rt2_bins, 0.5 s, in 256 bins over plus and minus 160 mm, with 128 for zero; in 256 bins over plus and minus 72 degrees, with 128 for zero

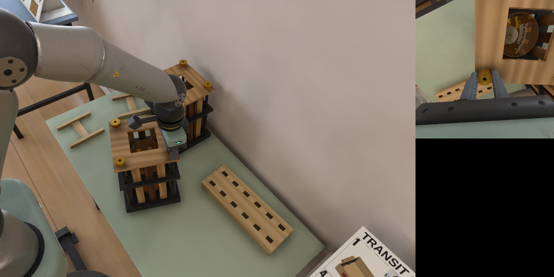R 491 4 275, 0 0 -100, 27 96 0, 26. Base. Camera 214 -436 985, 42 46 -78, 78 -62 6

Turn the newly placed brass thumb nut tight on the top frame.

0 128 127 128 128 128 95 218 128 128 128
